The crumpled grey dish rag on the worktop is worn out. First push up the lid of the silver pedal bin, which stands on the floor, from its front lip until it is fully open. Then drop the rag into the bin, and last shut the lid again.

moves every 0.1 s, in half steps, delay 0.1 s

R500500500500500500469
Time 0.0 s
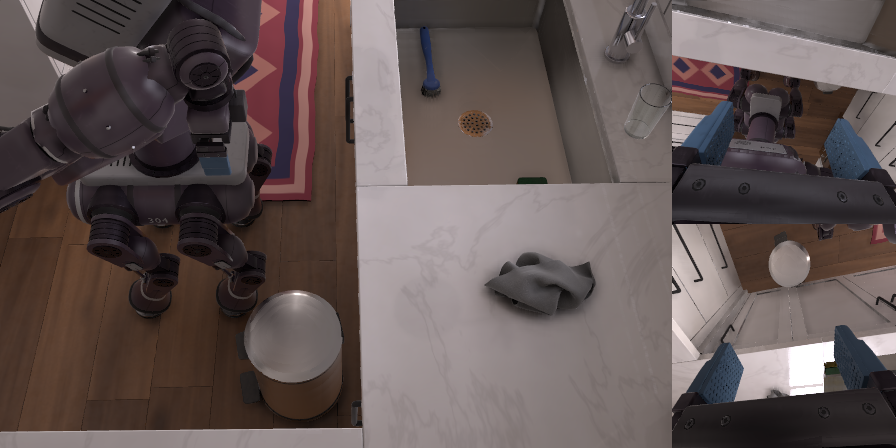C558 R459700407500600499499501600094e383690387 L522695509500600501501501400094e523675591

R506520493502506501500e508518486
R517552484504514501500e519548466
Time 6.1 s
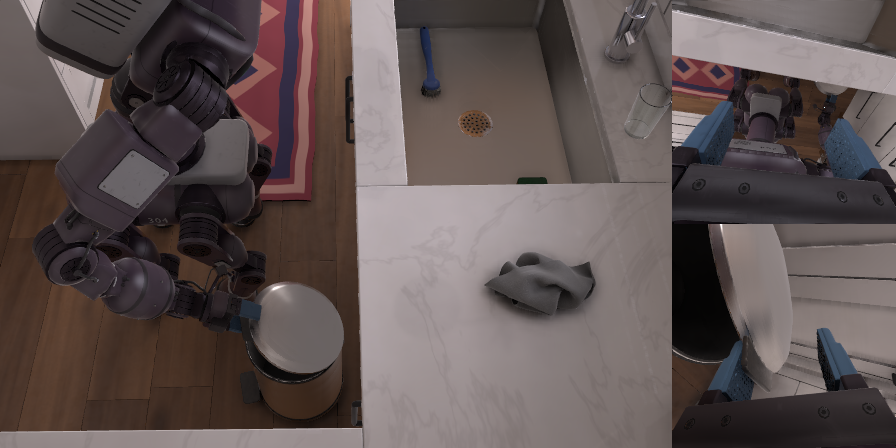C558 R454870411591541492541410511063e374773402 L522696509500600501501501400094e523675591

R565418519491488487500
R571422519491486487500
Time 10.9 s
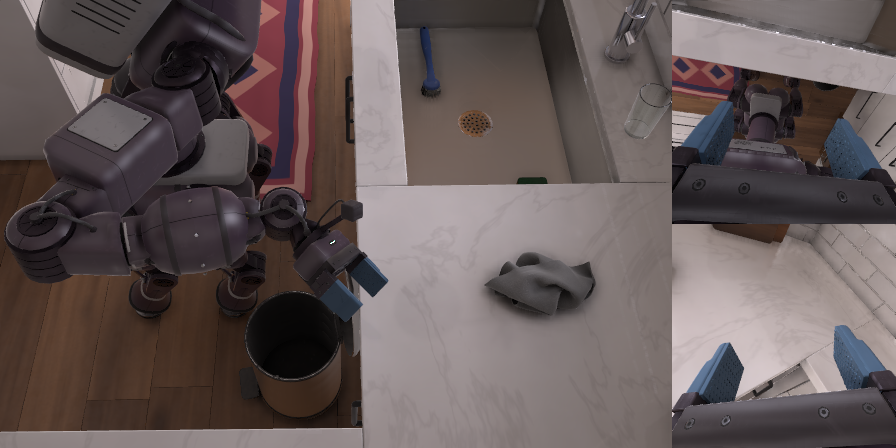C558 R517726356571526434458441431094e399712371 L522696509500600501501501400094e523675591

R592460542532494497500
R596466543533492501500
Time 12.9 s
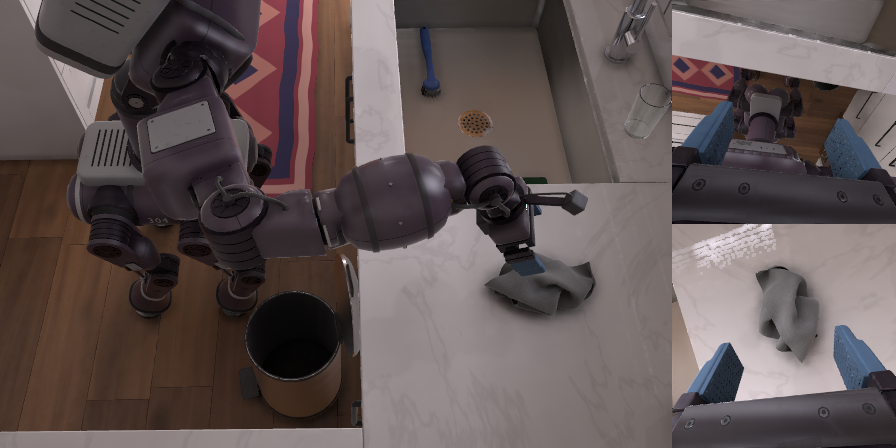C558 R580729379553584493489498401094e470702373 L522695509500600501501501400094e523674591

R529574494500500513500
R524570497502500509500
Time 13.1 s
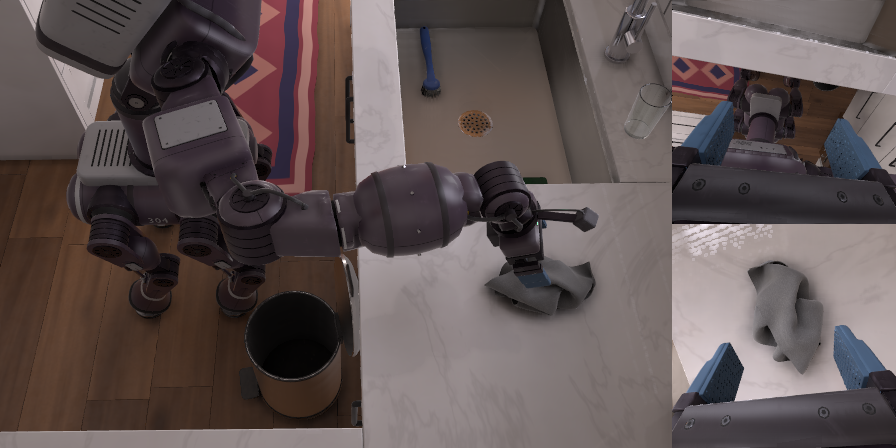C558 R584737378548588493490498401094e476703375 L522696509500600501501501400094e523675591

R520564496501500504500
R518556497
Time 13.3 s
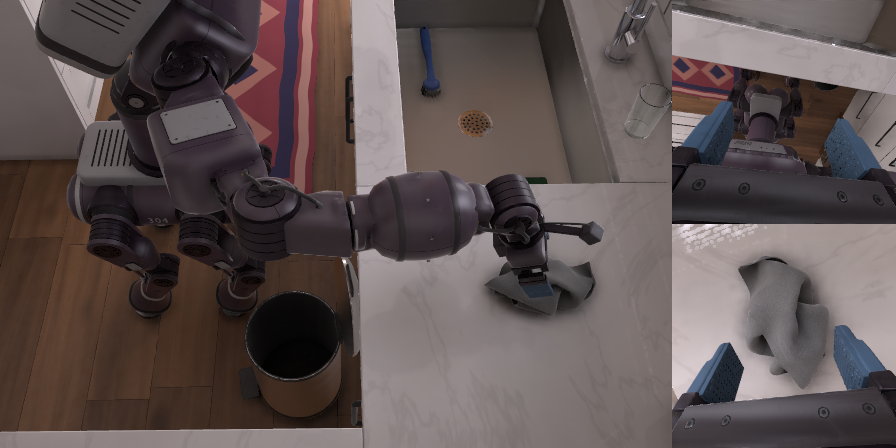C558 R586745378545589494490498401094e479704377 L522695509500600501501501400094e523674591

R515548498
R511542497
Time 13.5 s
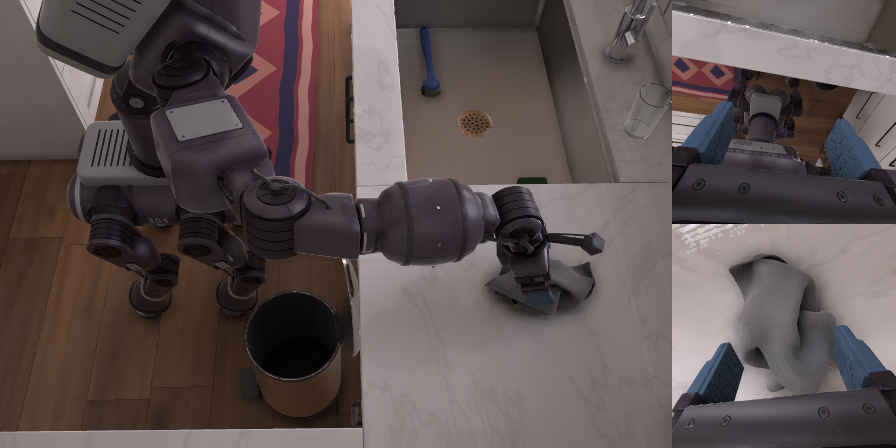C558 R589753377544590494490498401094e483706378 L522696509500600501501501400094e523675591

R506526500500500500500
hold
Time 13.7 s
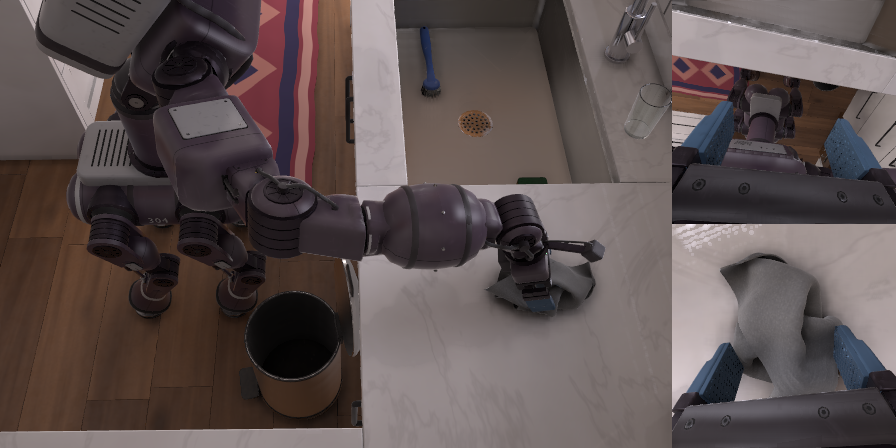C558 R590756377544590494490498401094e484706379 L522695509500600501501501400094e523674591

hold
hold
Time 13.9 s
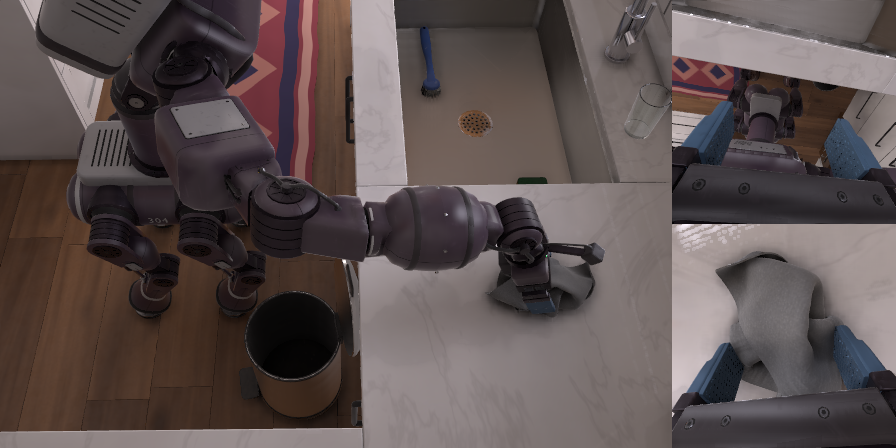C558 R590757377544590494490498401094e484706379 L522696509500600501501501400094e523675591

hold
R500500500500500500490
R500500500500500500490
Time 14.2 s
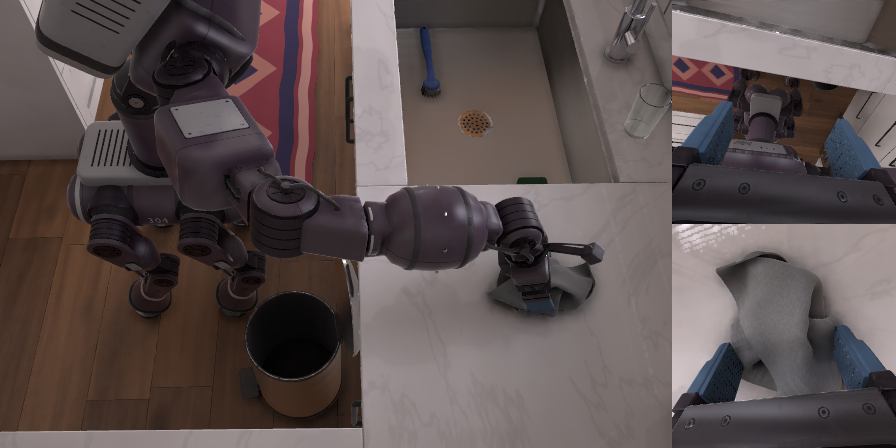C558 R590757377544590494490498401094e484706379 L522696509500600501501501400094e523675591

R500500500500500500490
hold
hold
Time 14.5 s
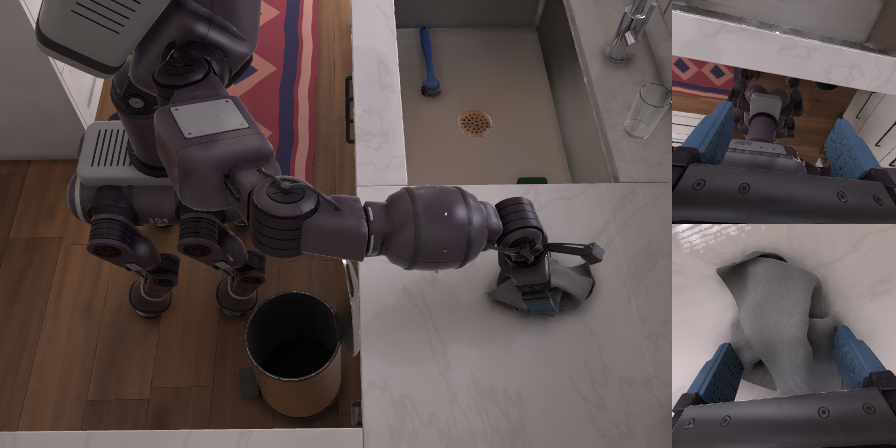C558 R590757377544590494490498401094e484706379 L522695509500600501501501400094e523675591

R500500500500500500490
R500500500500500500490
